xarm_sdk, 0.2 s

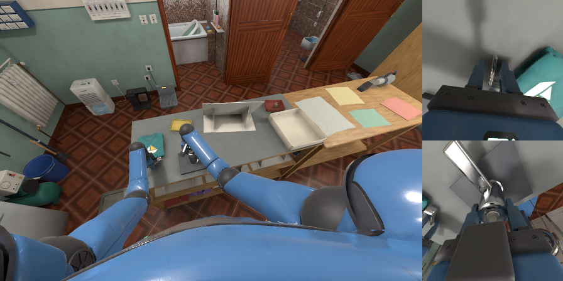R 546 36 121, 0 0 -100, -31 -95 0, 54. L 547 315 25, 0 0 -100, 88 47 0, 32. Base. Camera 99 -12 899, 55 -9 -83, -16 -99 0
right.set_servo_cartesian([545.6, 35.9, 121.1, -180.0, 0.1, -18.3])
right.set_gripper_position(489)
left.set_servo_cartesian([546.7, 315.1, 25.3, -179.8, 0.1, 118.3])
left.set_gripper_position(287)
base.move(0.0, 0.0, 0.0)

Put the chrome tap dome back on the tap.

right.set_servo_cartesian([545.7, 35.8, 116.7, -180.0, 0.2, -18.4])
right.set_gripper_position(403)
left.set_servo_cartesian([547.2, 315.9, 17.3, -179.9, 0.1, 118.3])
base.move(0.2, 0.2, 0.0)
